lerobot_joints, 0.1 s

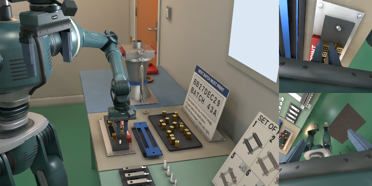R joints 151 41 -119 102 -45 97 -128, 369 -192 520, 0 0 -100, 0 -100 0, 110. L joints -1 77 -41 128 -129 68 1, 249 329 50, 0 1 -100, -76 -65 0, 15. Torso joints 490. Base. Camera 887 -753 749, -42 82 -38, 89 46 0
{"right_j1.pos": 151.1, "right_j2.pos": 40.6, "right_j3.pos": -118.8, "right_j4.pos": 101.9, "right_j5.pos": -44.7, "right_j6.pos": 97.1, "right_j7.pos": -127.7, "right_grip.pos": 100, "left_j1.pos": -0.8, "left_j2.pos": 77.2, "left_j3.pos": -41.2, "left_j4.pos": 127.9, "left_j5.pos": -128.5, "left_j6.pos": 68.1, "left_j7.pos": 0.8, "left_grip.pos": 14, "t1.pos": 490.0, "forward.pos": 0.0, "left.pos": 0.0, "turn_left.pos": 0.0}

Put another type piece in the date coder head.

{"right_j1.pos": 151.1, "right_j2.pos": 40.6, "right_j3.pos": -118.8, "right_j4.pos": 101.9, "right_j5.pos": -44.7, "right_j6.pos": 97.1, "right_j7.pos": -127.7, "right_grip.pos": 100, "left_j1.pos": -0.8, "left_j2.pos": 76.7, "left_j3.pos": -41.3, "left_j4.pos": 127.1, "left_j5.pos": -128.8, "left_j6.pos": 67.8, "left_j7.pos": 0.4, "left_grip.pos": 27, "t1.pos": 490.0, "forward.pos": 0.0, "left.pos": 0.0, "turn_left.pos": 0.0}
